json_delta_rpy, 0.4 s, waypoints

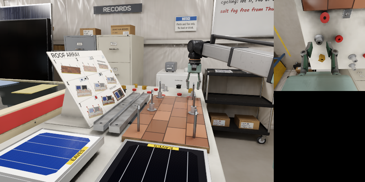R 717 431 938, 0 0 -100, 0 100 0, 44. Base. Camera -409 461 1157, 94 26 -22, 26 -97 0

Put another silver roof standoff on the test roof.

{"arm": {"position": {"x": 1.3, "y": -1.2, "z": -33.2}, "rotation": {"roll": 0.1, "pitch": 0.0, "yaw": 0.0}}}
